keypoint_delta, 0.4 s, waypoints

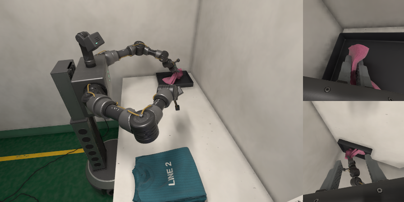R 140 606 835, 23 61 76, -84 52 -15, 49. L 256 753 1468, 60 63 49, 18 50 -85, 11. Base. Camera 875, -2 61 79, 100 3 0

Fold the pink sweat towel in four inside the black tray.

R500500500 L526517513498503498500511489
